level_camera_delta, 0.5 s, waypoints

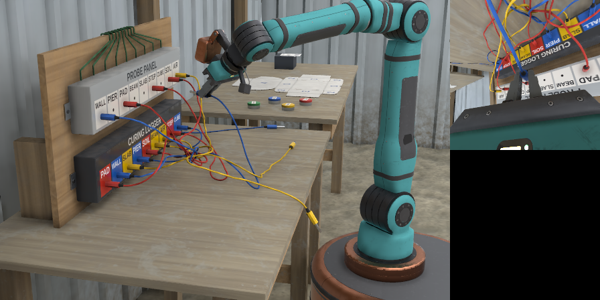R -57 374 1734, -56 69 47, -64 0 -77, 14. Camera 637, 0 30 95, 100 1 0

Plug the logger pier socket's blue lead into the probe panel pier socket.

R391507375498464497492
